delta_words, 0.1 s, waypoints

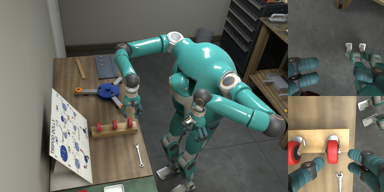R -15 1065 1056, 1 100 0, 97 -1 24, 36, tips 0 -27 146, 12 26 146, -12 26 147. L 276 978 857, 0 100 1, -54 0 84, 46, tips 0 32 129, 12 -31 130, -12 -31 130. Base. Camera 1187, 3 66 75, 100 -5 0

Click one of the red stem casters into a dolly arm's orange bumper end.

R left 5 down 16 near 3 ccw 1 close 8t500503499i500499500m500497499 L right 1 down 1 near 1 close 1t500499500i500500500m500500500 B500500500
